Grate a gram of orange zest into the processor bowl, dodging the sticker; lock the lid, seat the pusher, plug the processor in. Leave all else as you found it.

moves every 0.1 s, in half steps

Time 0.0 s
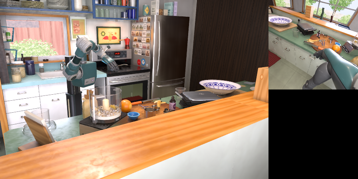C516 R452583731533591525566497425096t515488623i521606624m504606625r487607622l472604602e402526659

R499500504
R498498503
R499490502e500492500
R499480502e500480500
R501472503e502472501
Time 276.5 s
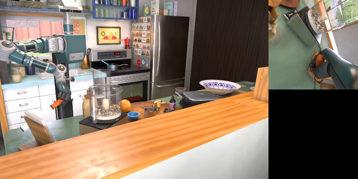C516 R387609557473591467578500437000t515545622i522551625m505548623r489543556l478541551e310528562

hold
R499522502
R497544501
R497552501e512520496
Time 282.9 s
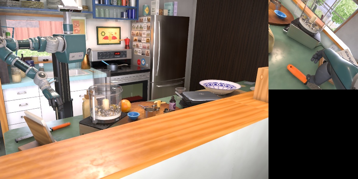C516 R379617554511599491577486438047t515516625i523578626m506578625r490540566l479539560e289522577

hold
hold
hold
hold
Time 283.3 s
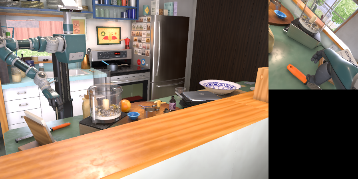C516 R379617554511599491577486438047t515516625i523578626m506578625r490540566l479539560e289522577

hold
hold
hold
hold
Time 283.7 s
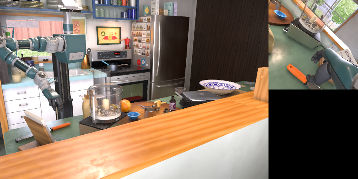C516 R379617554511599491577486438047t515516625i523578626m506578625r490540566l479539560e289522577

hold
hold
hold
hold
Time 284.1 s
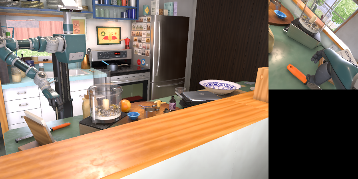C516 R379617554511599491577486438047t515516625i523578626m506578625r490540566l479539560e289522577

hold
hold
hold
hold
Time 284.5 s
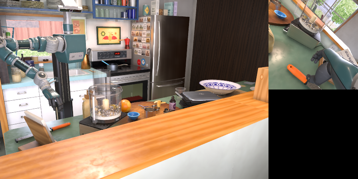C516 R379617554511599491577486438047t515516625i523578626m506578625r490540566l479539560e289522577

hold
hold
hold
hold
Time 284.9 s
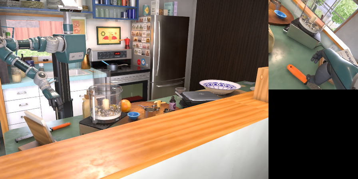C516 R379617554511599491577486438047t515516625i523578626m506578625r490540566l479539560e289522577

R496528492504506505500
R489558483509514511500
R487570479511516512500
R489568481509516511500
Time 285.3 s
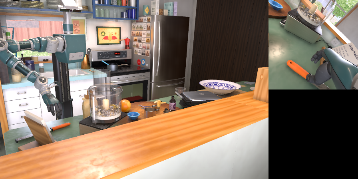C516 R377627551505600496573494432047t515516625i523578626m506578625r490540566l479539560e294526572

R490562486506512509500
R493554493506508506500t500501500i500499500
R497544498m500499500
R497538501m501500500
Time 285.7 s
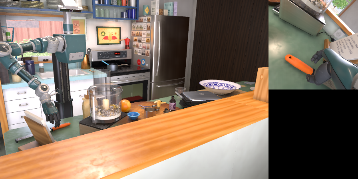C516 R375640548500600501568500427046t515516625i523577626m506578625r490540566l479539560e301531568

R499534502499500502500t500505500i500498500m500498500r500500499l500500499
R501530503t500501500i500499500m500499500r500499500l500499500
R501516503
hold
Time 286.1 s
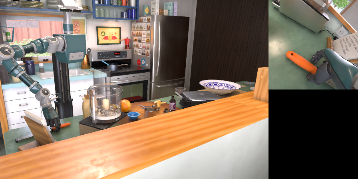C516 R375646548500600500568500427043t515518625i523576626m506576625r490540566l479539560e304535566

Rr500501500
Rt500503500i500497500m500497500l500501500
Rt500509500i500491500m500492500
Rt500512500i500488500m500488500
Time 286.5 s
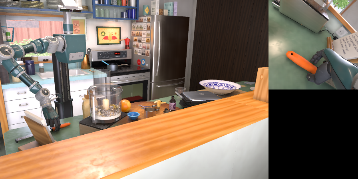C516 R375646548500600500568500427037t515521625i523572626m506573625r490540566l478539560e304535566

R501500503t500512500i500487500m500488500
Rt500498500m500488500
Rt500505498i500498499m500500499r500500499
Rt501513496i499498498m500500498r500500497l501500497
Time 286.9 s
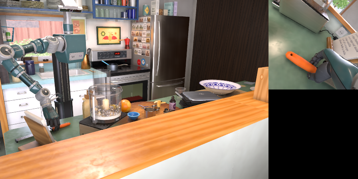C516 R375646548500600500568500427025t515523625i524563626m506563626r490541566l478539560e304535566

R498500503t502520495i499498498m500500498
Rt502516496i499495498m500497498r500500497
Ri499491498m499493498r500500497l501500498
Rl501500498
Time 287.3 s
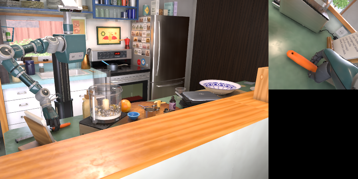C516 R375646548500600500568500427023t515528624i524566626m507567625r490540562l479539556e304535566

Rr500500497l500500498
Rl500500498
Rr500501497l500500498
hold
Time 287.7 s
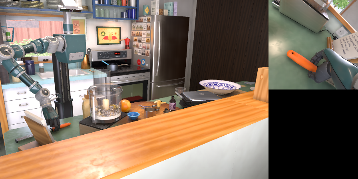C516 R375646548500600500568500427023t515528624i524566626m506566625r490540559l479540554e304535566

Rr500501498l500501498
hold
hold
Rr499501499l500501499
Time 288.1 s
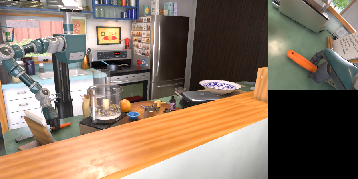C516 R375646548500600500568500427023t515528624i524566626m506566625r490541557l479540552e304535566

R501490503
R501464503
R502440504
R504428505
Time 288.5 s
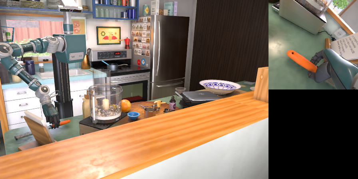C516 R375639548499600500568500427023t515528624i524566626m506566625r490542557l478541551e300531568

R509422508499498497500
R517414514498496496500
R524408518495494497500
R531404523494490494500
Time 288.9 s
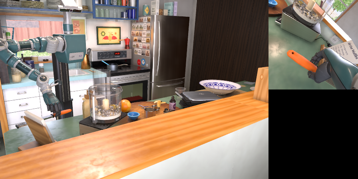C516 R378621550501600498570498429023t515528624i524566626m506566625r490542557l478541551e293525573

R533400527494490494500e468482527
R533400527494490494500e472488527
R533400527494490494500
R531402525496490495500
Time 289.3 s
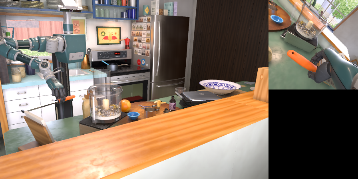C516 R386599555506600494575492434023t515528624i524566626m506566625r490542557l478541551e287521578

R531402525496490495500
R534402525494490494500
R529416522496492495500
R516454513
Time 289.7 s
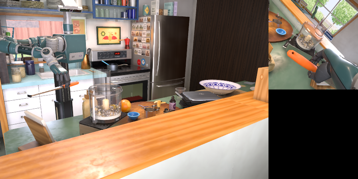C516 R392578560511599492579487440023t515528624i524566626m506566625r490542557l478541551e286520580

hold
R501500503
hold
Rt500513497i499491497m500493497r500501499
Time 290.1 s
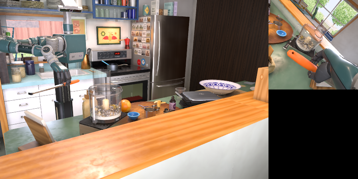C516 R393577560511599492579487440023t515528624i524566626m506566625r490542557l478541551e286520579

hold
hold
hold
hold
